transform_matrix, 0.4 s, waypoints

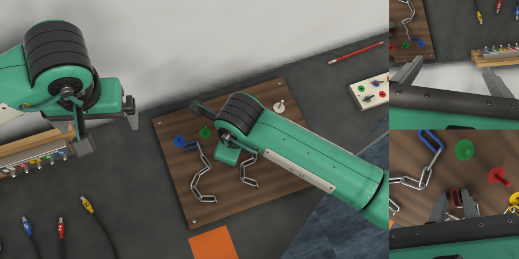R 587 -252 12, 0 0 -100, 90 -43 0, 27. L 578 -6 246, 0 0 -100, 0 100 0, 110. Camera 327 -156 848, 36 -2 -93, -6 -100 0
right matrix: 0.427 0.904 0.002 0.587 0.904 -0.427 0.003 -0.252 0.004 0.000 -1.000 0.012; gripper: 0.027
left matrix: -1.000 -0.001 -0.001 0.578 -0.001 1.000 0.002 -0.006 0.001 0.002 -1.000 0.246; gripper: 0.110

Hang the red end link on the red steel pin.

right matrix: 0.427 0.904 0.001 0.587 0.904 -0.427 0.004 -0.252 0.004 -0.001 -1.000 0.011; gripper: 0.023
left matrix: -1.000 0.000 -0.001 0.578 0.000 1.000 0.001 -0.006 0.001 0.001 -1.000 0.246
